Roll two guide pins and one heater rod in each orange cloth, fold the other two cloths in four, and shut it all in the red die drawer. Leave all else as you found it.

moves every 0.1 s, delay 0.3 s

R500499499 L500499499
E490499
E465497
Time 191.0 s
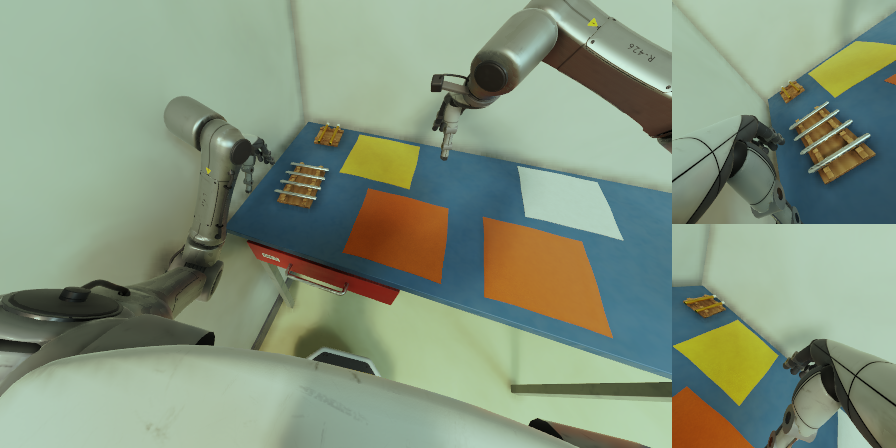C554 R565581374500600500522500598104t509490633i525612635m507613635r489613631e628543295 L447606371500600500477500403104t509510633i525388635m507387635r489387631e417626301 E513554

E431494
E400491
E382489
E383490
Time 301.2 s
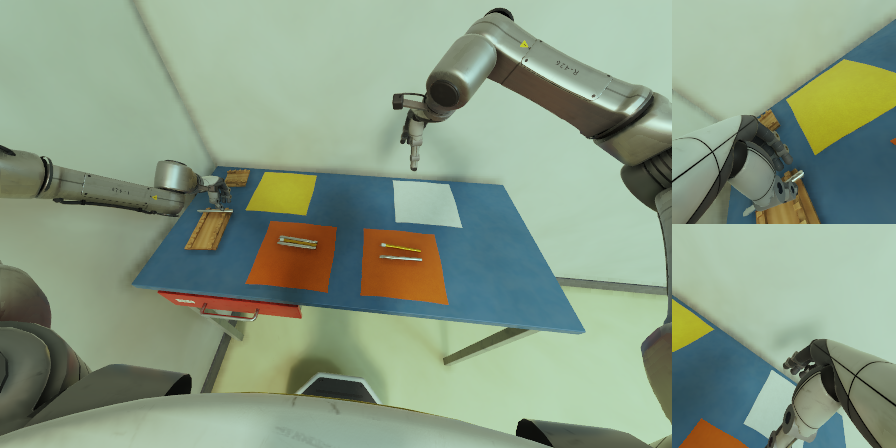C550 R548582379500600500510500599104t509490633i525612635m506613635r489613631e620544308 L396646394501600498497498400024t515469634i525429635m506429635r488429631e370540305 E506550

L483513504
L490508502
hold
hold
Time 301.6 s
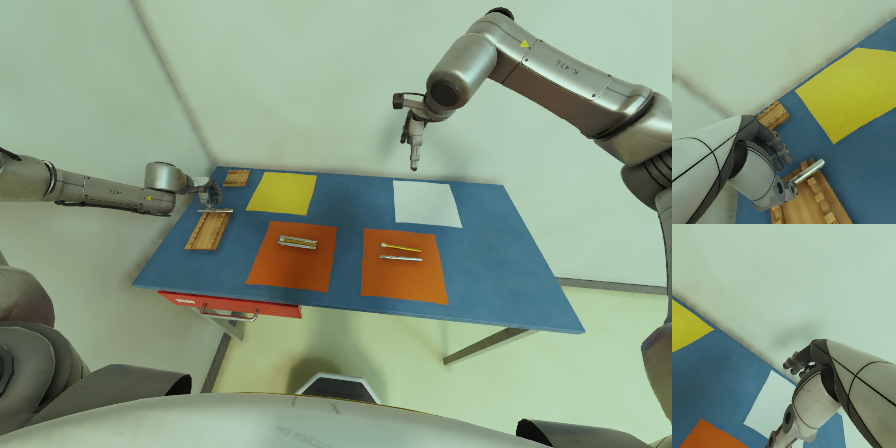C550 R548582379500600500510500599104t509490633i525612635m506613635r489613631e620544308 L387650397501600498497498400024t515469634i525429635m506429635r488429631e370543305 E506550

L501498498
hold
hold
hold
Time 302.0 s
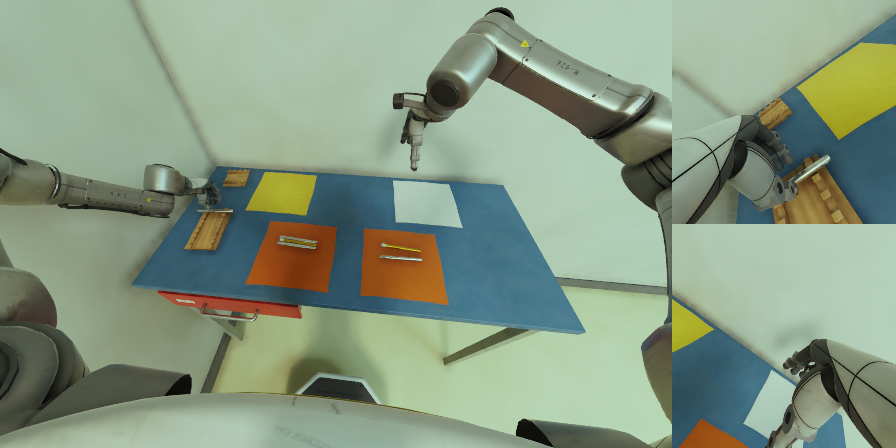C550 R548582379500600500510500599104t509490633i525612635m506613635r489613631e620544308 L385652397501600498497498400024t515469634i525429635m506429635r488429631e370545305 E506550

L502499498
hold
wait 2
L501505498
L501511498
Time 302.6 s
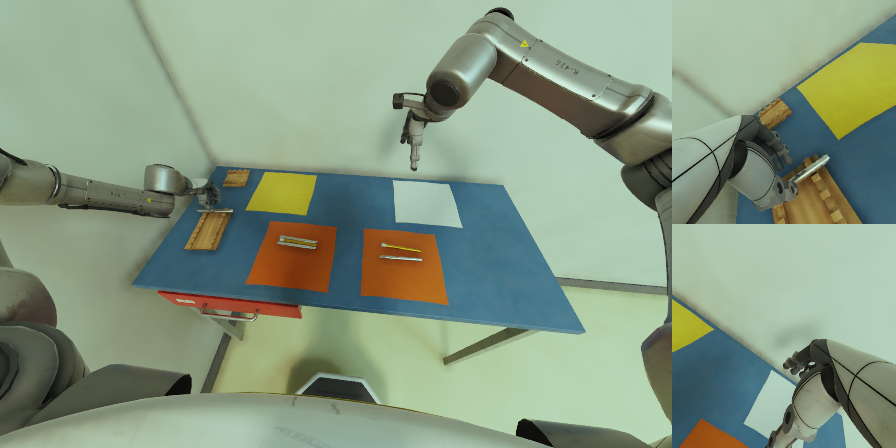C550 R548582379500600500510500599104t509490633i525612635m506613635r489613631e620544308 L385652397501600498497498400024t515469634i525429635m506429635r488429631e370545305 E506550

L501512499
L501510499
L502507499
L501506498
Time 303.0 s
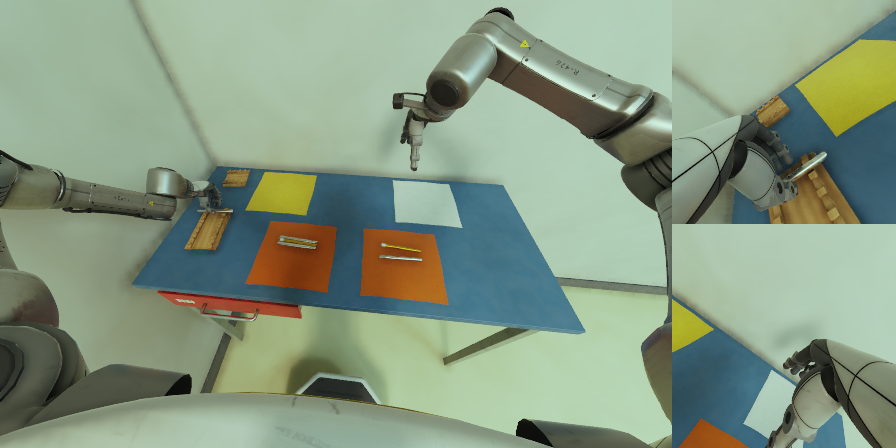C550 R548582379500600500510500599104t509490633i525612635m506613635r489613631e620544308 L385655397501600498497498400024t515469634i525429635m506429635r488428631e370547305 E506550

hold
hold
hold
Lt501497500i500503500m500504500r500503500
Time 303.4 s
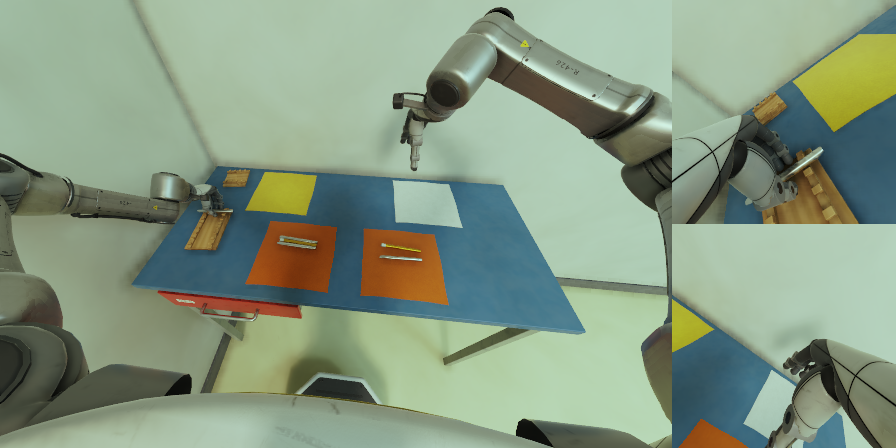C550 R548582379500600500510500599104t509490633i525612635m506613635r489613631e620544308 L385659397501600498497498400024t515469634i525429635m506429635r488428631e370551306 E506550

Lt501495500i500505500m500505500r500504500
Lm500505500r500504500
Lt501496500i500505500m500505500r500504500
Lt501496500i500505500m500505500r500504500
Li500505500m500505500r500504500
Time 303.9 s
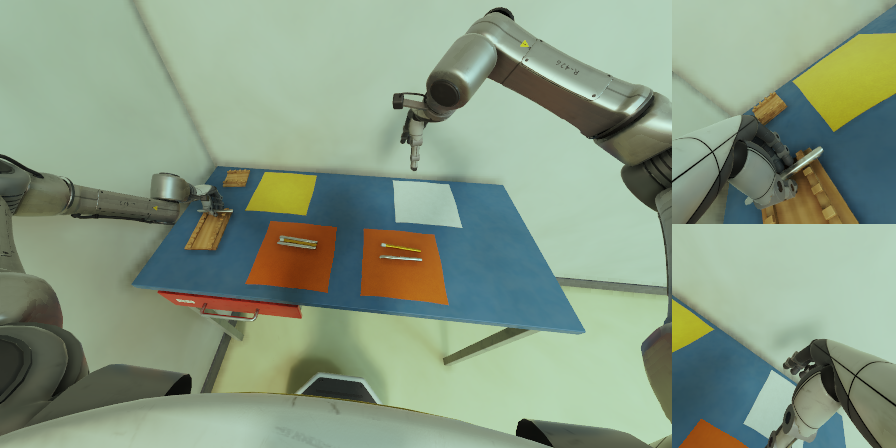C550 R548582379500600500510500599104t509490633i525612635m506613635r489613631e620544308 L385659397501600498497498400017t516466634i525433635m506433635r488431631e370552305 E506550

Lt501496500i500505500m500506500r500504500
Lt500496499i499503499m500502499r500505500
Lt501485495i498507497m500504498r500506500
Lt503474490i498512495m500506496r500505500
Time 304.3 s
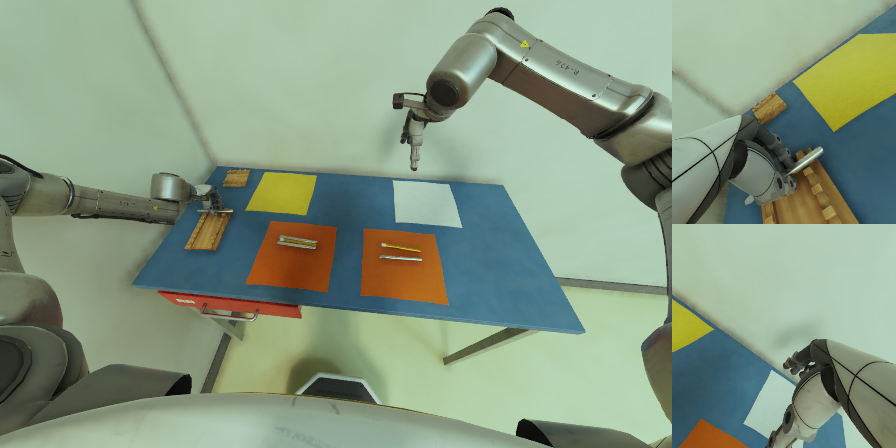C550 R548582379500600500510500599104t509490633i525612635m506613635r489613631e620544308 L385659397501600498497498400009t516463635i525438636m506438636r488437631e370552305 E506550

Lt503472488i498514494m500507496r500504499
Lt503472488i498515494m500508496r500505498
Lt503472488r500506498
Lt503473488
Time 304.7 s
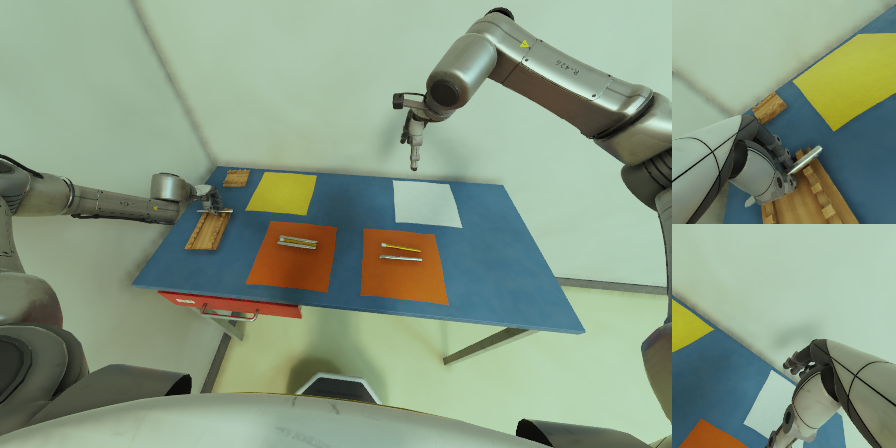C550 R548582379500600500510500599104t509490633i525612635m506613635r489613631e620544308 L385659397501600498497498400006t517461634i525439635m507439635r488440632e370552305 E506550

Lt503473488
Lt503473488
Lt503473489
L500496499t503473489r501506497
L499492499t503473489
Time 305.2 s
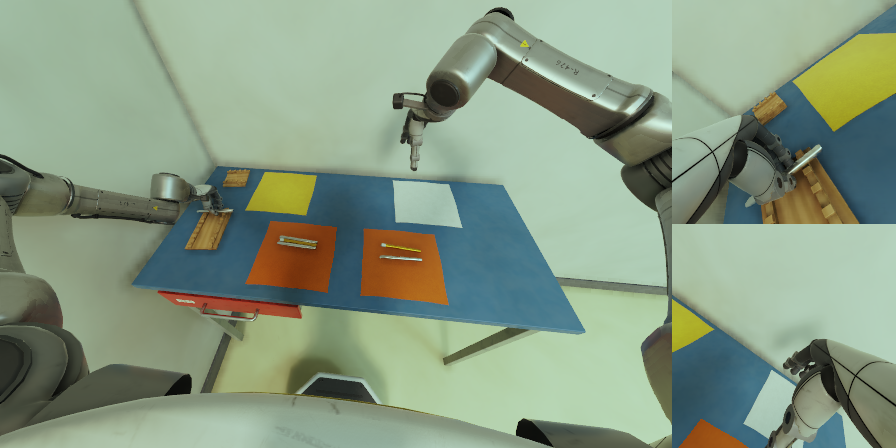C550 R548582379500600500510500599104t509490633i525612635m506613635r489613631e620544308 L385659397501600498497498400006t517461634i525439635m507439635r488440632e370552305 E506550

L500487499t503473489
L501484498t503472489r500505498
L505482497t503472488
L512482496t503472488
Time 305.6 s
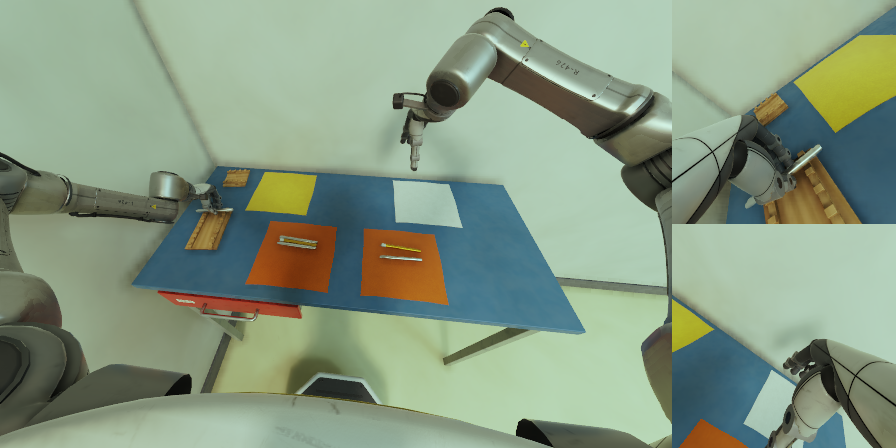C550 R548582379500600500510500599104t509490633i525612635m506613635r489613631e620544308 L385657397501600498497498400006t517461634i525439635m507439635r489441631e370551305 E506550

L522483495t503472488
L530486494t503473488
L534491493t503473488e507494508
L535496492500501500500t503473488e507497508
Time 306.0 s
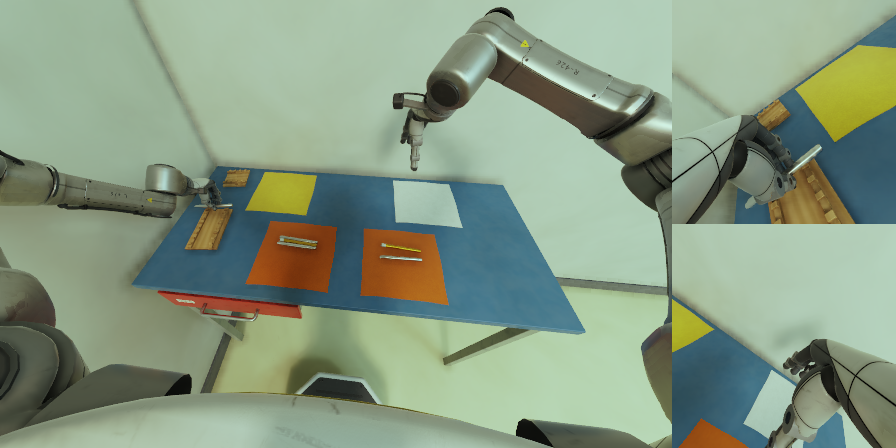C550 R548582379500600500510500599104t509490633i525612635m506613635r489613631e620544308 L388650397501600499497499400006t517461634i525439635m507439635r489441632e370545305 E506550

L537499492t503473489e508500509
L538499492500501500500t503473489
L540499492t503473489
L543498491500502499500t503473488
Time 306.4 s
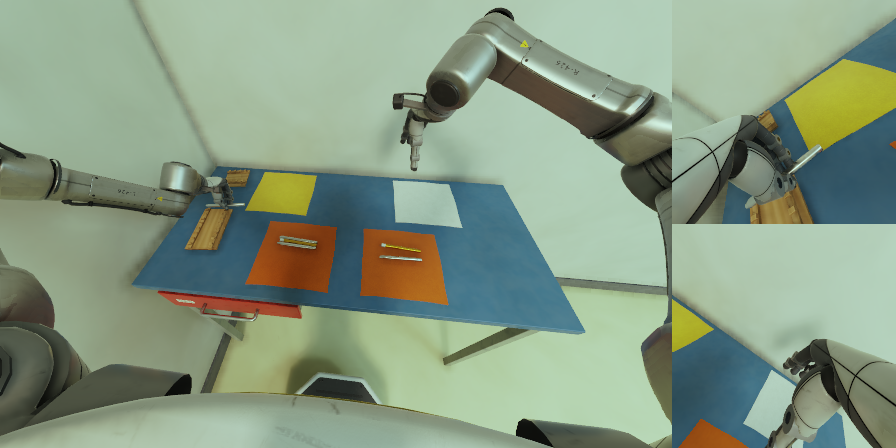C550 R548582379500600500510500599104t509490633i525612635m506613635r489613631e620544308 L404648394501600499497499400006t517461634i525439635m507439635r489441632e371542306 E506550

L545499490t503473488
L546499490t503473488e518504518
L548499490500501500500t503473489
L550498490t503473489
